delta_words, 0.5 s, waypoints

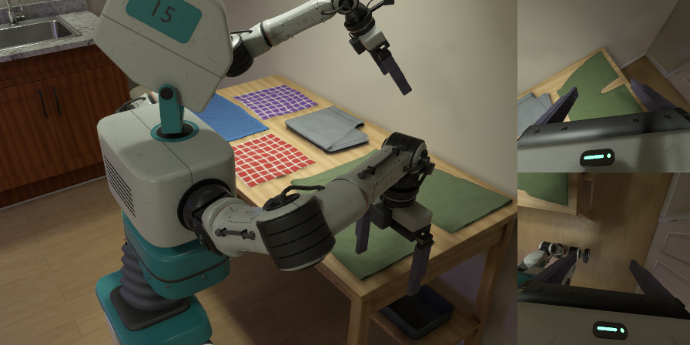R 232 703 779, -1 100 3, 55 3 -83, 128. L 339 518 1285, 57 82 9, 15 0 -99, 128. Base. Camera 1771, -1 53 85, 100 2 0

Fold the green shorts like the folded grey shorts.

R right 12 down 38 near 7 tipaway 7 ccw 12 tipleft 2 L right 0 B500500500
